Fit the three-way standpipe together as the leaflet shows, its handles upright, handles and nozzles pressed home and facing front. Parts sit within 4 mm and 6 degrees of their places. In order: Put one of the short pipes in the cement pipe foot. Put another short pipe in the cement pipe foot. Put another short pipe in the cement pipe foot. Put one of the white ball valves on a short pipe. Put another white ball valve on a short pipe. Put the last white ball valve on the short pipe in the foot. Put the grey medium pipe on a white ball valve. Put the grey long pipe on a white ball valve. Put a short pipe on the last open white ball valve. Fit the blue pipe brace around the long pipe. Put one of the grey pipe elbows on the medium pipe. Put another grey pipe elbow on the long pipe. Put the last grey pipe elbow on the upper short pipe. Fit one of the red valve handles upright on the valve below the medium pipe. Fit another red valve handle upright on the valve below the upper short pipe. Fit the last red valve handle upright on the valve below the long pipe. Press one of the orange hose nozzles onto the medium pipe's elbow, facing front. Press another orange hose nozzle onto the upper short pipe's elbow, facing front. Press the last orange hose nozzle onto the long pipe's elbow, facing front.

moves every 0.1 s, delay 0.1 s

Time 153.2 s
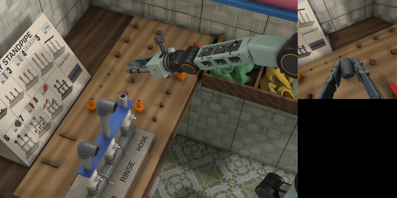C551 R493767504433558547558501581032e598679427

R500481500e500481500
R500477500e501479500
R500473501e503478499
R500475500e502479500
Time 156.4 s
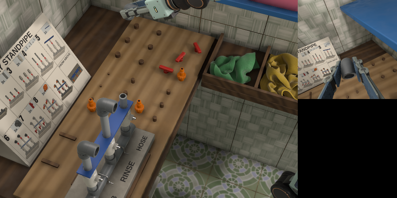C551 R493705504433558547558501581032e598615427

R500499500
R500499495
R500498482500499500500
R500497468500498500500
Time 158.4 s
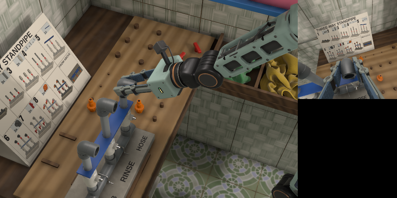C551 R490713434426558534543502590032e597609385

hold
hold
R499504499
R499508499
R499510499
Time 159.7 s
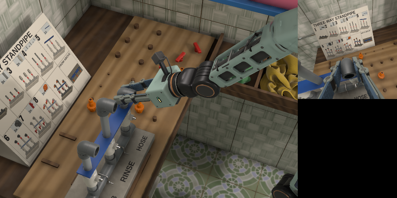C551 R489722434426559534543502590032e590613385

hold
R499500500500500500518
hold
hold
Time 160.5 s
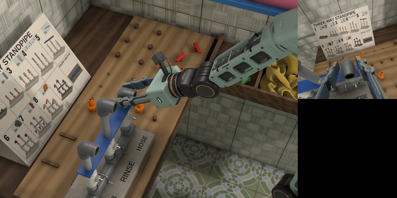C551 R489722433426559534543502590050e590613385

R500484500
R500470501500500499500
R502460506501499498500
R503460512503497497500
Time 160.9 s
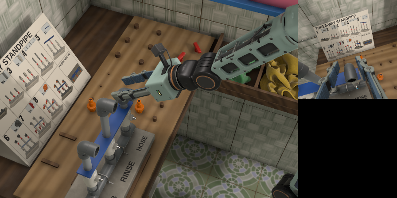C551 R489713434427559534543501590050e595610385

R506474522505494494500
R510492532508491491500
R512503537510490490500
R513511535511489489500
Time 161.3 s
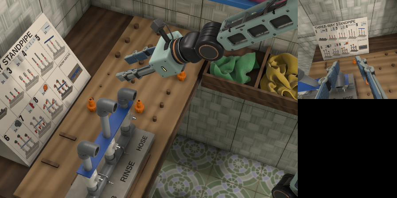C551 R493704445430564532533489594050e605605392

R514518532512487487500
R517524535513485485500
R520530538515484483500
R521534539516482482486
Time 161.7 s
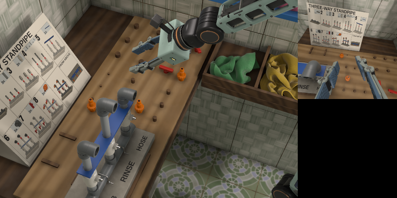C551 R500713459438572531508467594050e605606406

R521536537517482481500
R523536539517482481500
R523536537517482481500
R524535538517483481500
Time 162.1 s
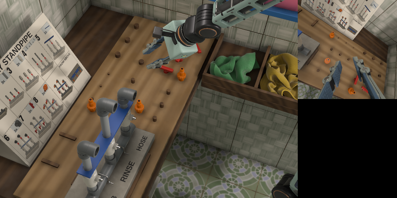C551 R511730478453581535466446578036e597613419

R525533538518482481500
R526531538518482481500
R527530539517482481500
R527529539517483481500
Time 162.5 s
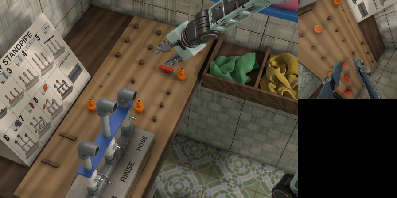C551 R521743492464583543436445553036e589618421

R528528539517483482500
R529526539518482482500
R530523539518482482500
R531522540518482482500
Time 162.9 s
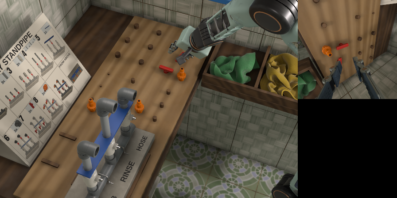C551 R534755509474580555411458519036e571631415

R531521541518483482500
R531520541518483482500
R530519540518483483500
R526516534515485486500
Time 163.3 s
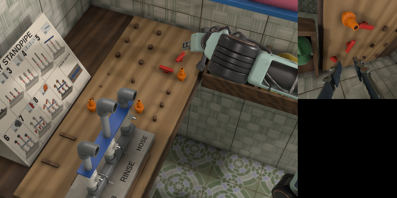C551 R549765526479571567402484487036e552661407

R518511524511489490500
R512507515508494494500
hold
hold
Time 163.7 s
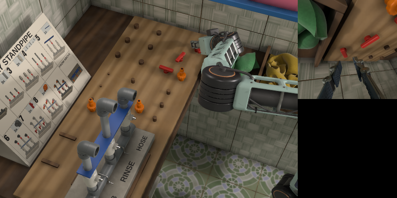C551 R556770535479565573404501471036e547686407

hold
hold
R501511506
R501521511
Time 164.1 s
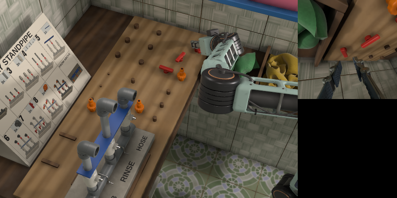C551 R556770535479564574404500472036e547688407

R500521512
R498515508
R499508504
hold
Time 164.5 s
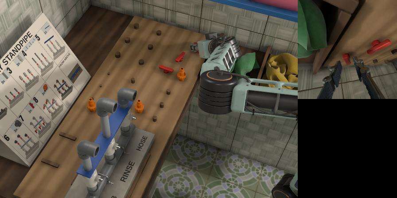C551 R556778539479564573404500472036e548694411

hold
R500500499500500500464
hold
R500500500
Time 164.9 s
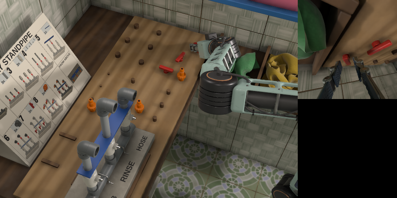C551 R556778539479564574404500472032e548695411

hold
hold
hold
hold
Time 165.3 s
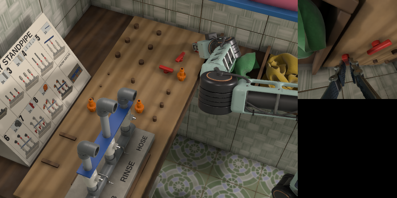C551 R556778539479564574404500472013e548695411

hold
R501487495
R500472488
R496463476
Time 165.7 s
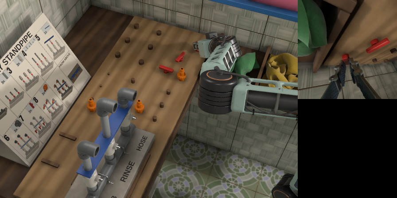C551 R556774538479564574404500472013e548694411

R492464466499501500500
R488470458497505503500
R485476453493510507500
R484484450490514511500
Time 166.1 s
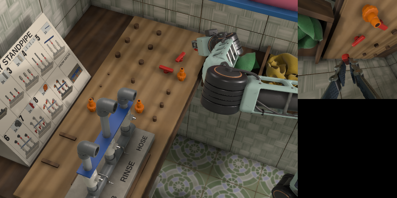C551 R552760522480566573403496477013e547676398

R483489448488516513500
R483491447487517514500
R482493447486518514500
R482494446485520515500
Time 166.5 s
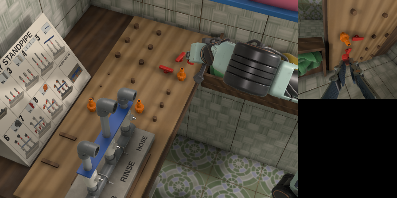C551 R543755497483574564404472506013e560643388

R482495446485520516500
R482496447485520516500
R481496446485521517500
R481496446485520517500
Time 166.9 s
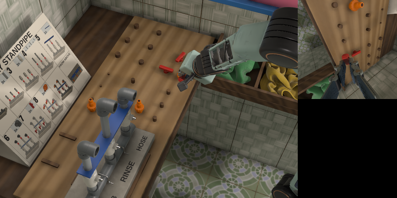C551 R536753477482581555418457536013e570629388

R482496446485520516500
R482496446485520516500
R481496447485520516500
R481496447485520517500
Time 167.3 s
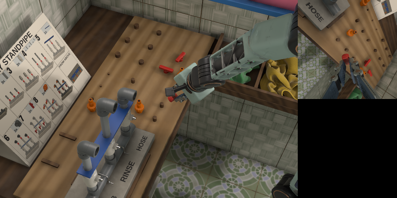C551 R528751454475586544445450567013e579621385

R482496447485520517500
R483496448485520516500
R482495447485520516500
R481495447486520516500
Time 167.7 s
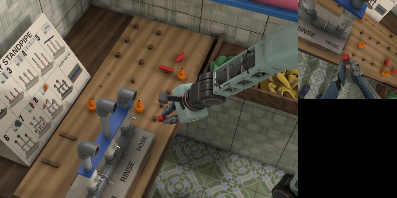C551 R519749431465587534482458589013e585617378

R482496448486519516500
R482497448486518515500
R481496448487518515500
R480496449488517514500
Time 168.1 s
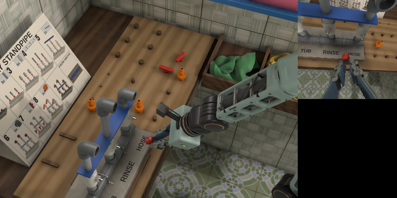C551 R511748408454584529518477596013e589618366

R478496449489516514500
R476497449490514512500
R475498451492510509500
R471499457495505506500
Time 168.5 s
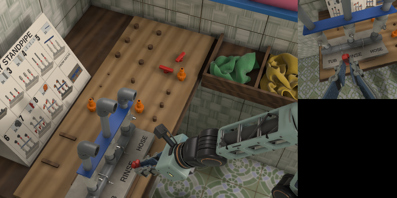C551 R500746386445579528542497591013e594625348

R468500465
R471501481500500500500
R476501495500500500500
R487500503
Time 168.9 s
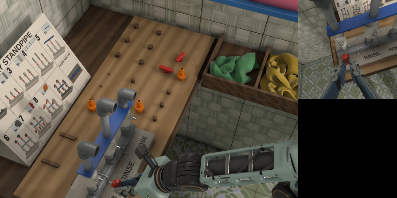C551 R487746374443577528545500589013e594636336

hold
hold
hold
R495500502501497500500
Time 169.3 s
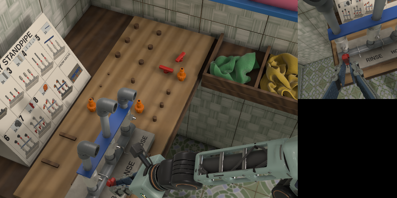C551 R485746375443577528545501589013e591637337

R491500504502495500500
R491500505
R493500503500498500500
R493499503
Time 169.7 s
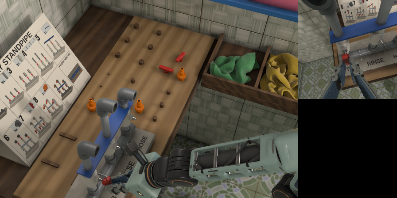C551 R482746377442577526540500591013e588636340

R493499503499500498500
R494497502498500495500
R494495502497499492500
R493493503496499490500
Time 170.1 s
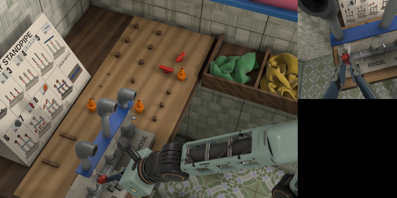C551 R480745378446580524540499592013e586635343

R492493504496499491500
R493496503497499494500
R493498503498500496500
R493500503499500498500
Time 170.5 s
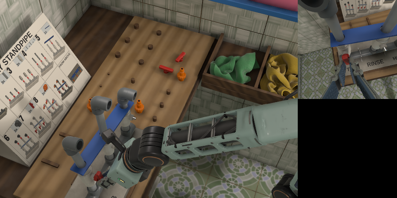C551 R477743379456588519539500592013e581634350

R493501502
R497502500501500502500
R502503499502500505500
R506505497503500509500
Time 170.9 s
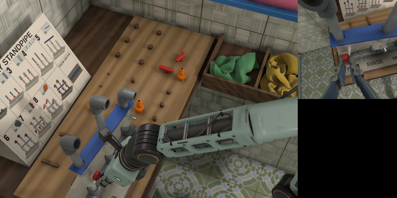C551 R476743379455587520539499592013e580635350

R508507497504500512500
R507506497505500510500
R505504498504500507500
R503502499502500504500
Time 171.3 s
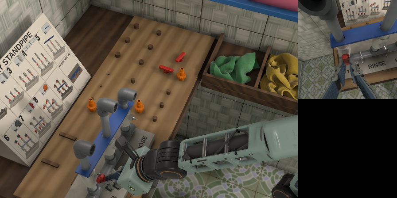C551 R479746378444579525539499592013e584635345

hold
hold
hold
hold
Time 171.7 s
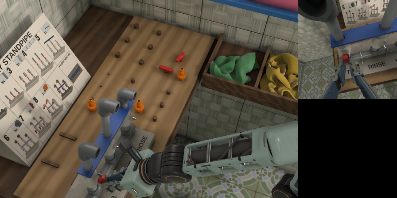C551 R479746378442577525539499592013e586636343

hold
hold
hold
hold
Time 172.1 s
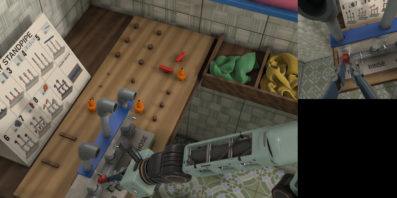C551 R479746378442577525539499592013e586636343

hold
R500500500500500500523
hold
hold
R500500500
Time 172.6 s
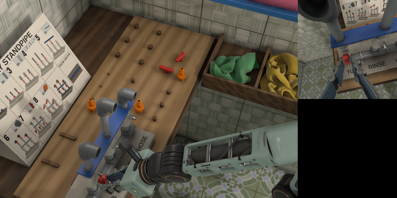C551 R479746378442577525539499592029e585636343

hold
hold
R507500497
R520500492
R531497494501498497500
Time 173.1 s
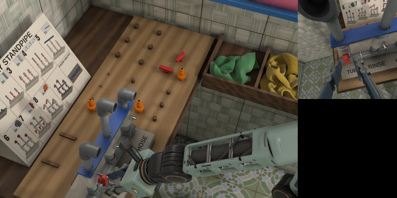C551 R480746377442578525539499592036e586635342

R537494504502495492500
R535493521504492487500
R528493538505489483500
R520495548505489482500
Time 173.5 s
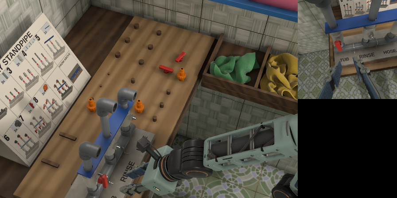C551 R495744379449582524532493594036e593627346

R517497552505490483500
R516499553504490484500e486491535
R515501551504491486500e485496531
R514502551504492487500e485499529
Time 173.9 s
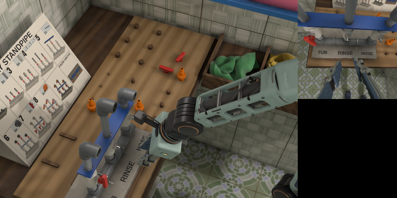C551 R504742401467592523513481597036e589619364

R514502553504492487500
R514502552504492487500
R514503553504492487500
R514503553504492487500
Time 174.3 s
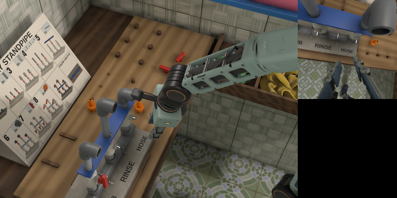C551 R510743423482595524496475597036e583619377

R513503551504492488500
R513503552504492488500
R514503552504492488500e483514518
R514503551504492488500
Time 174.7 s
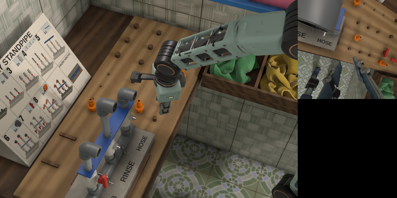C551 R517745446498596528479472594036e576623388

R514503552504492487500
R513504552504492487500
R512506552505491487500
R512508551505490486500
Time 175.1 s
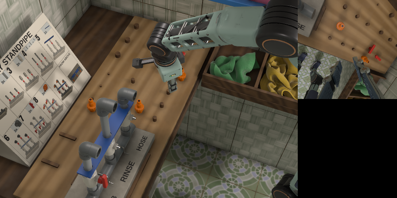C551 R523746469513594533462474589036e568630397

R511511551505490486500
R510515551505490486500
R509518551506489484500e479540519
R507521548506489484500e479544517
